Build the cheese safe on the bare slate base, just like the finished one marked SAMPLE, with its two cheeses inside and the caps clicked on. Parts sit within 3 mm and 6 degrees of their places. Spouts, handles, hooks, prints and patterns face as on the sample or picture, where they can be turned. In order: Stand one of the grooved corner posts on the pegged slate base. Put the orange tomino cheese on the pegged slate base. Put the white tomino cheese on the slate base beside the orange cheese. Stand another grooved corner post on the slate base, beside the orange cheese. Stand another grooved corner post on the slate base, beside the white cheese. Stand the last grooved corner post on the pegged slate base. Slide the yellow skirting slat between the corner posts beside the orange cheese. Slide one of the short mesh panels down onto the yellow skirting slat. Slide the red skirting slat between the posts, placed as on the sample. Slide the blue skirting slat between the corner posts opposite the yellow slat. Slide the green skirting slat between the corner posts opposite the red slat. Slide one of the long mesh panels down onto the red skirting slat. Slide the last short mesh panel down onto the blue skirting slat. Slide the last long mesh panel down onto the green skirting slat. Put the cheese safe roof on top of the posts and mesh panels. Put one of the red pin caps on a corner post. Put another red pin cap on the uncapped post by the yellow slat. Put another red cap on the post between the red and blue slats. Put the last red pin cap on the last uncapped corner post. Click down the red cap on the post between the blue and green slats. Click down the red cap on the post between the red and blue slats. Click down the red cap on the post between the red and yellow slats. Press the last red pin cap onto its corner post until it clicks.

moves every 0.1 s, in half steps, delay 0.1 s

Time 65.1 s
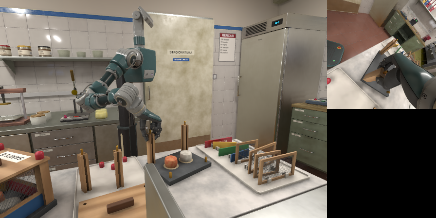C511 R480561428502600498578499563020t516529624i524564625m506563625r490543556l478542551e403525463

R502506501
R503498502
R503496502
hold
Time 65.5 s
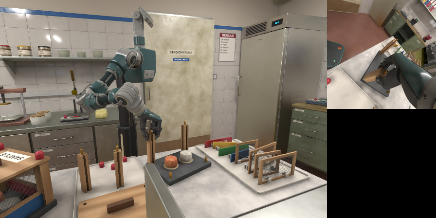C511 R481561428502600499578499562020t516529624i523564625m506563625r490543556l478542551e403525462

hold
R500498504
Rt503527490i499486495m499486494
R498500503t501509498i500495499m500495499
Rt500499500i500501500m500501500
Rt500499500i499501500
Rt500499500i499502500m500502500
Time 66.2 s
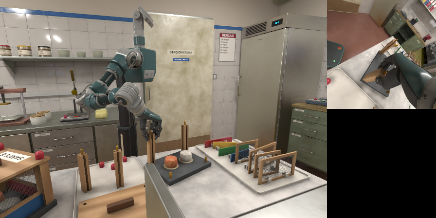C511 R481561428502600499578499562022t516527624i523564626m506564626r490543556l478542551e403525463

Rt500499500i500502500m500502500
R500500504t500495500i500506500m500506500r500499501l500499501
Ri501505500r500499502
Rt500497500r500498506l500499504
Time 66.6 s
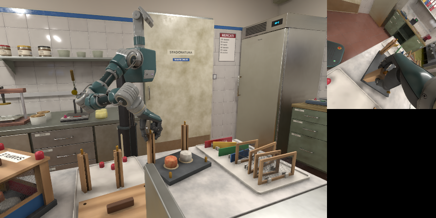C511 R481561428502600499578499562031t515524624i523569626m506569625r490542557l478541551e403525463

Rr500499504l501497505
Rr500498504l501498506
R499496502r500498503l501499504
R499484502r500499503l500501503
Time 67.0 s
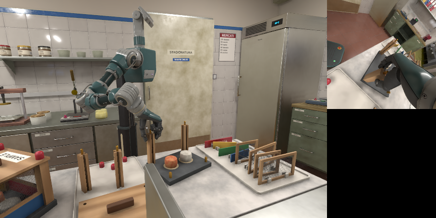C511 R481561428502600499578499562035t515522624i523571626m506571626r490540562l478539557e403525463

R501466503t500498500i500503500m500503500l501500502
R499448502r500500502
R497438498500502500500t500498500r500501502
R487440487500506500500
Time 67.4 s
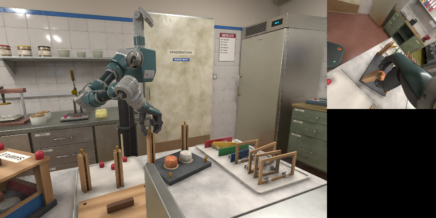C511 R480553427502600499578499562039t515520624i523574626m506574626r490539565l479539559e402523461

R474450470500510500500
R456466450502514501500
R444480434502518501500
R437492427502520501500
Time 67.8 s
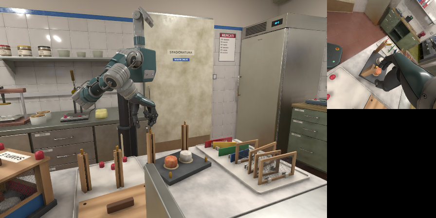C511 R473544419502600499583499555040t515520624i523574626m506574626r490540566l479539560e401519458

R435500426499522502500
R439508428499520502500
R443512433499518502500
R453514443499514502500
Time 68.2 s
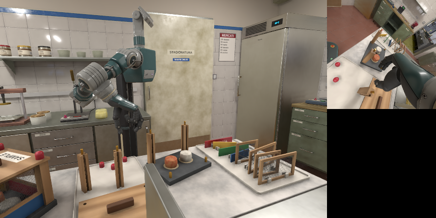C511 R460545402501600500591499542040t515520624i523574626m506574626r490540566l479539560e399516457

R462518458499510502500
R478518478
R491516492500502500500
R497510501
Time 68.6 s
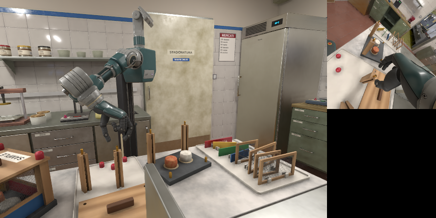C511 R453549394501600500593499536040t515520624i523574626m506574626r490540566l479539560e400514455

hold
hold
hold
R501512503
R501526503
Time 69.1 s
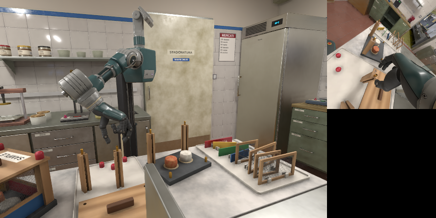C511 R453550394501600500593499536040t515520624i523574626m506574626r490540566l479539560e400514455

R500542504
R500550504
R501548503
R501538503
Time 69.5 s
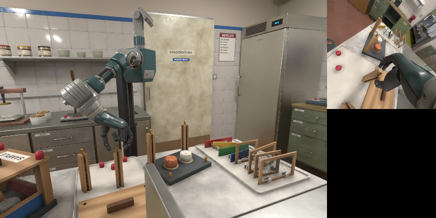C511 R453558394501600500593499536040t515520624i523574626m506574626r490540566l479539560e401517456

R501528503
R500520504
hold
hold
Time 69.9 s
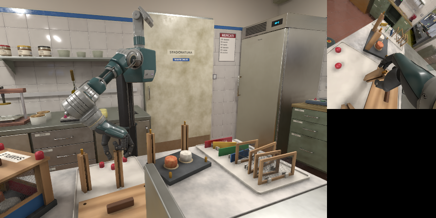C511 R453565394501600500593499536040t515520624i523574626m506574626r490540566l479539560e402519457

R498498503t500503500i500496500m500497500
Rt500505500i500494500m500495500
Rt500505500i500494500m500495500
R501498503t500504500i500494500m500494500
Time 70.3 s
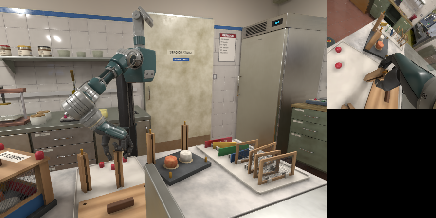C511 R453565394501600500593499536035t515522624i523571626m506571626r490540566l479539560e402519457

Rt500504500i500494500m500495500
Ri500494500m500494500
Rt500504500i500494500m500494500
Rt500499500i500499500m500497500
